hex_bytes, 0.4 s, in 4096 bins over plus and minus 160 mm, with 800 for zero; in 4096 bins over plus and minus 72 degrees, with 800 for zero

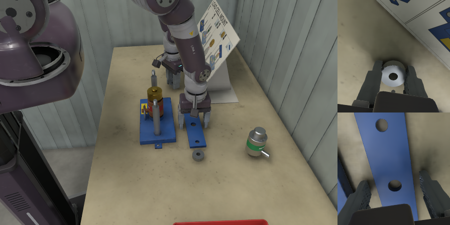R 74 604 615, 0 100 2, 100 0 8, 76. L 7 597 852, 0 100 0, 56 0 -83, 35. Base. Camera 618, -1 67 75, 100 2 0

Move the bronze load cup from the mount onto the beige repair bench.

83F77C3FC80B7E28013C2800800800800800800BAC800800800
